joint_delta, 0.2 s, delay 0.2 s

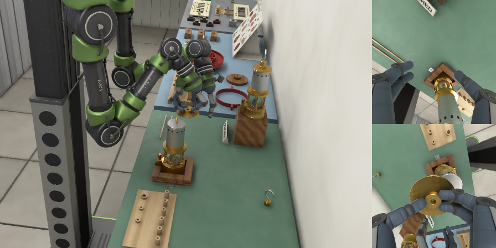R joints -39 -1 142 -36 -109 -146, 372 -65 1145, 3 -1 -100, -96 27 -3, 19, tips 0 -21 129, 12 16 131, -12 14 131. L joints -12 -4 130 26 -93 147, 427 96 1071, 0 0 -100, 59 -81 0, 76, tips 0 47 145, 12 -46 147, -12 -46 147. Torso joints 759. Base. Camera 421 -1333 1901, -3 84 -54, 99 9 8

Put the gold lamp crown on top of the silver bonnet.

R388508466469492558485t500506498i500493495m500493497 L499500501499500501501t500500500i500500500m500500500 B500500500
